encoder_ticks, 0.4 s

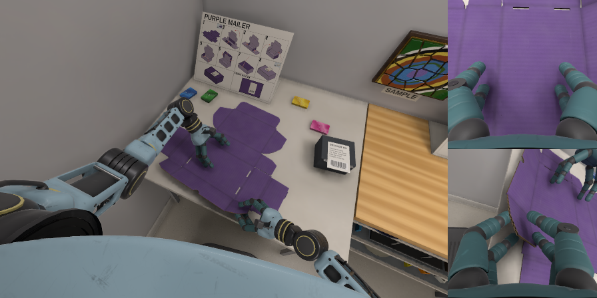R joints -21 35 -38 111 61 -25 3, 286 -12 860, 34 78 -52, 90 -12 41, 17, tips 18 -20 132, 19 14 131, -19 23 133, -19 -14 131. L joints 33 12 -20 48 60 -89 -18, 480 132 847, -21 -60 -77, -94 33 0, 100, tips 19 58 131, 19 -58 131, -19 -60 131, -19 59 131. Torso joints 829. Base. Head 13 59. Camera 112 14 1514, 51 12 -85, 23 -97 0
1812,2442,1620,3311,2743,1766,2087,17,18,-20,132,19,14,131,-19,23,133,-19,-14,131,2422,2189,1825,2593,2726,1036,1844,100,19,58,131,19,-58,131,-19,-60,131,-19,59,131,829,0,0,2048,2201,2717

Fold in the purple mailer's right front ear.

1682,2293,1767,3332,2666,1715,2431,0,19,-9,128,19,1,126,-19,3,125,-19,-1,126,2426,2182,1826,2557,2727,1053,1819,100,19,58,131,19,-58,132,-19,-35,134,-19,31,134,828,0,0,2048,2201,2717
